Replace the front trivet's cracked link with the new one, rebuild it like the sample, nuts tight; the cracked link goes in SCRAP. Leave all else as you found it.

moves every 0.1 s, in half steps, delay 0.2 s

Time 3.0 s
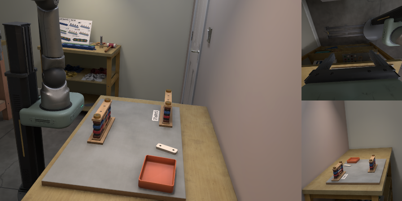C522 R369561452500600500506500600110e386509541

hold
B500499502
B500497507
B500495513
B500492520
B500490527
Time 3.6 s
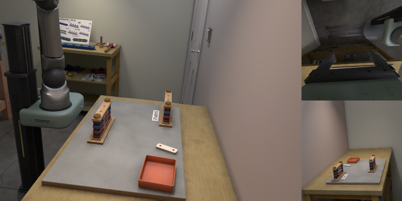C522 R371561451500600500504500600110e387509540

B499487533
B498484539
B498481544
B498478550
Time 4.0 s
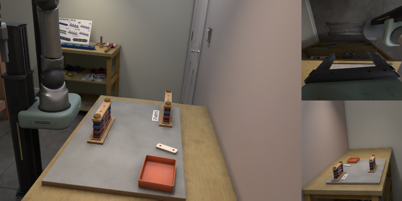C522 R381561446500600500494500600110e388509536

B496475555
B494473560
B492470564
B490468568
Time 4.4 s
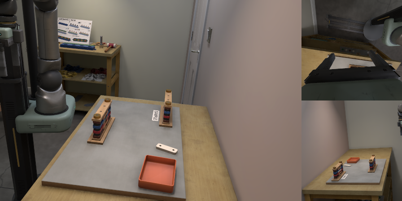C522 R399561438500600500478500597110e390509528

B488466572
B485465575
B482464578
B479463579
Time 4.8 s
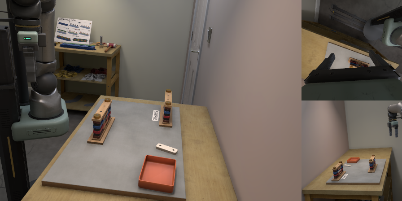C522 R420561431500600500457500590110e391509517

B475464581
B473465582
B472466582
B469468582
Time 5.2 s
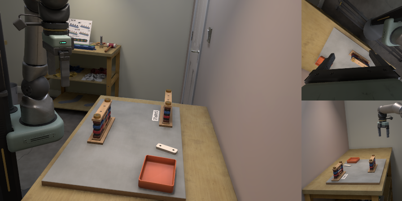C522 R440561427500600500435500576110e391509503

B467471581
B466474580
B466476579
B466479576
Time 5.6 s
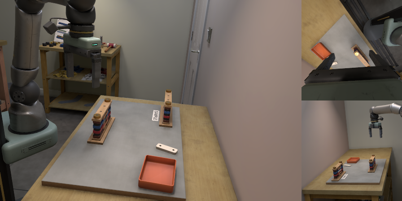C522 R457561428500600500418500558110e390509489

B467483573
B468486570
B470489566
B472491562
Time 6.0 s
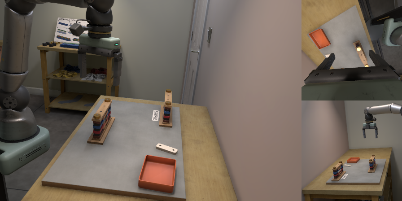C522 R467561434500600500407500537110e388509478

B474493558
B477495553
B480497547
B483498542
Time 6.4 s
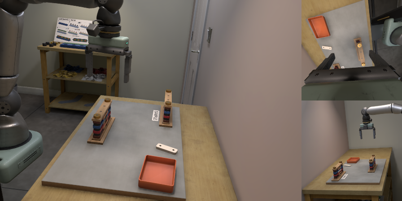C522 R471561440500600500402500520110e385509470

B485499536
B488500530
B491499523
B493500517
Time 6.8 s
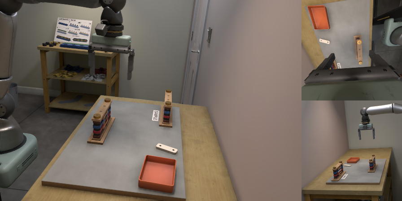C522 R471561446500600500400500508110e383509465

B496500510
hold
hold
hold
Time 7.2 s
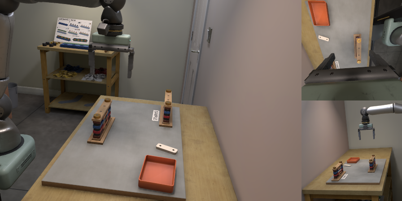C522 R472562448500600500400500505110e383509464

hold
hold
hold
R496496498500520500494
R492494499500546500476
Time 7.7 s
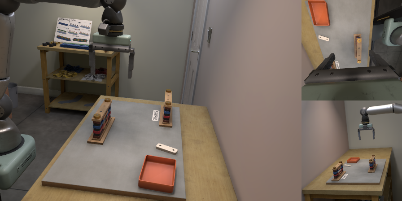C522 R471561448500600500400500505110e383509464

R483500499500572500500
R477508498500594500487
R477514496500606500500
R481520498500608500491
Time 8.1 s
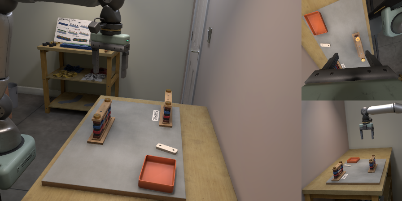C522 R469561448500600500411500546074e379509462

R484522497500608500500
R484524497500608500493
R487526499500610500500
R489526500500610500495
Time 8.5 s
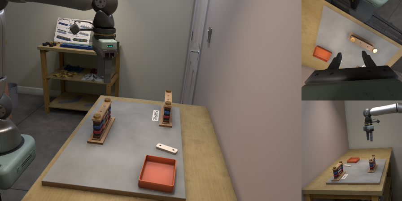C522 R464566447500600500474500597057e374508458

R492526499500608500500
R492528499500608500496
R494528499500610500500
R494528499501610498500
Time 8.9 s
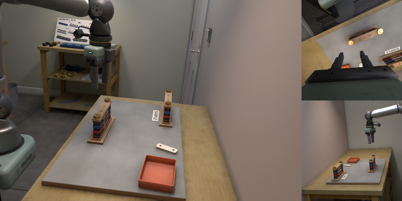C522 R462572446500600500555500584048e372508457

R496528500501608498500
R496528498500608500496
R498528499500610500500
R497528501500610500500
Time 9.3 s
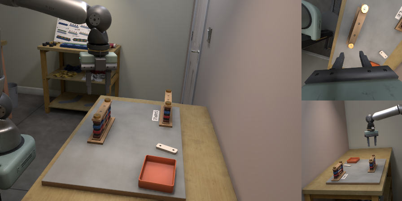C522 R461578446500600500599500515044e372508456

R497528501500608500500
R498530499500608500500
R498528499501606498500
R500526500501600498500
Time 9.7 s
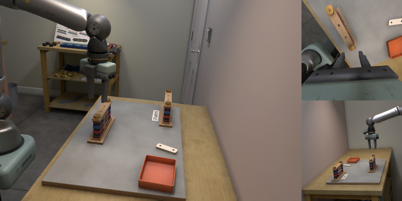C522 R461585446500600500577500436044e373508457

R500520500500582500500
R500514500500558500500
R500506500500530500500
R500502500
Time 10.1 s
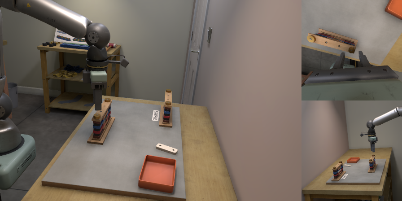C522 R460590446500600500519500402044e374508458

hold
hold
R499516502
R499532502
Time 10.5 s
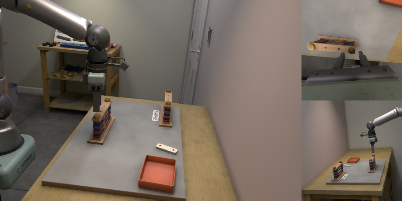C522 R460590446500600500511500401044e374508458

R499536502
R500532500
R500520500
R500506500
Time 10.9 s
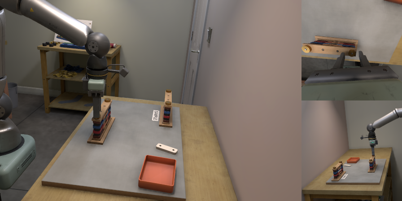C522 R460598447500600500511500401044e376508460

hold
R500500500500500500474
hold
hold
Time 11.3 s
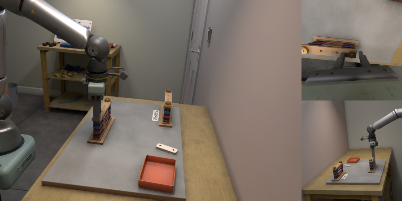C522 R460599446500600500511500401026e377508460

hold
R500500500500492500500
R500500500500454500494
R500500500500414500500
